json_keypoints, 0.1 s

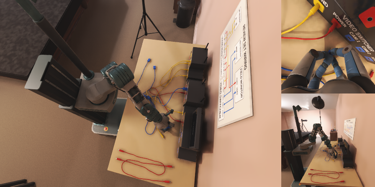R 573 -159 24, 41 -8 -91, -18 -98 1, 15, tips 0 -10 157, 24 0 157, 0 24 164, 8 0 142. Base. Camera 506 -336 1064, -13 36 -92, 99 11 -10
{"arm": {"points": [524.0, -148.9, 132.7, 576.1, -141.3, 23.5, 569.9, -175.9, 23.7], "thumb": [0.0, -10.1, 157.4], "index": [24.3, 0.0, 157.2], "middle": [0.0, 24.1, 163.6], "ring": [7.7, 0.0, 142.3]}, "base": [0.0, 0.0, 0.000]}

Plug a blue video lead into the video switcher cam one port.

{"arm": {"points": [523.5, -149.5, 128.1, 573.5, -147.7, 18.6, 569.7, -168.0, 18.4], "thumb": [0.0, -5.1, 157.4], "index": [24.8, 0.0, 157.5], "middle": [0.0, 18.9, 161.8], "ring": [6.7, 0.0, 143.6]}}
